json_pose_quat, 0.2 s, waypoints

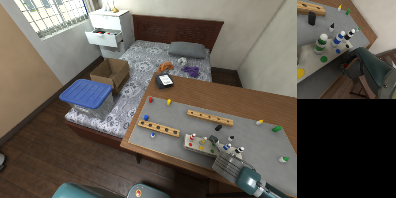R 340 -294 816, -1 0 -100, 43 -90 0, 17, tips 15 31 125, 24 63 126, 6 63 126, -10 40 66, -21 39 60. Base. Camera 126 19 1445, 63 20 -75, 31 -95 0
{"arm": {"position": [0.340, -0.294, 0.816], "rotation": [0.001, -0.975, -0.223, 0.005], "gripper": 0.017, "thumb": [0.015, 0.031, 0.125], "index": [0.024, 0.063, 0.126], "middle": [0.006, 0.063, 0.126], "ring": [-0.010, 0.040, 0.066], "little": [-0.021, 0.039, 0.060]}, "base": [0.000, 0.000, 0.000]}

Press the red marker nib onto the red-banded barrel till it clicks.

{"arm": {"position": [0.340, -0.295, 0.816], "gripper": 0.000, "thumb": [0.015, 0.036, 0.125], "index": [0.024, 0.057, 0.126], "middle": [0.006, 0.056, 0.126], "little": [-0.021, 0.039, 0.059]}}
